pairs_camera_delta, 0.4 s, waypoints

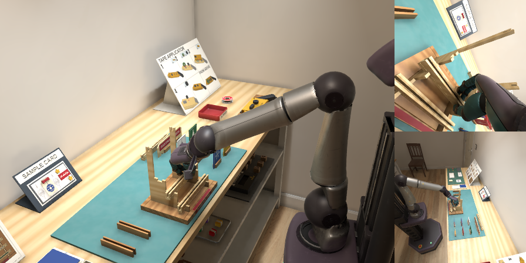R -34 135 1251, 22 59 78, -90 -19 39, 14, tips 14 30 125, 24 59 125, 5 59 126, -10 43 56, -22 42 51. Base. Camera 796, -2 -88 -47

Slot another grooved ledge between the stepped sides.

position x=+0 y=+0 z=+0 grip=+12 thumb thumb_x=+1 thumb_y=-4 thumb_z=+0 index index_x=+0 index_y=+7 index_z=+0 middle middle_x=+0 middle_y=+9 middle_z=+0 ring ring_x=+0 ring_y=-2 ring_z=+6 little little_x=+0 little_y=-2 little_z=+5
